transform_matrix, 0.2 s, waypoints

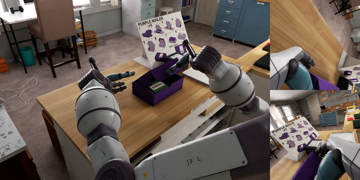R 647 -125 160, 72 12 -68, 18 -98 2, 119, tips 21 -13 152, 30 129 154, 6 130 155. L 782 84 107, -12 -99 -11, -59 -2 81, 99, tips 21 2 153, 30 -118 155, 6 -118 155. Base. Camera 105 647 652, 61 -56 -57, -68 -74 0
right matrix: 0.669 0.177 0.722 0.647 0.134 -0.984 0.117 -0.125 0.731 0.019 -0.682 0.160; gripper: 0.119; thumb: 0.021 -0.013 0.152; index: 0.030 0.129 0.154; middle: 0.006 0.130 0.155
left matrix: 0.801 -0.587 -0.120 0.782 -0.161 -0.018 -0.987 0.084 0.577 0.810 -0.109 0.107; gripper: 0.099; thumb: 0.021 0.002 0.153; index: 0.030 -0.118 0.155; middle: 0.006 -0.118 0.155
base: 0.000 0.000 0.000

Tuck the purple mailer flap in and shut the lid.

right matrix: 0.669 0.176 0.722 0.647 0.135 -0.984 0.115 -0.125 0.731 0.021 -0.682 0.160; thumb: 0.021 -0.013 0.153; middle: 0.006 0.129 0.155
left matrix: 0.794 -0.597 -0.119 0.782 -0.162 -0.019 -0.987 0.050 0.586 0.802 -0.111 0.106
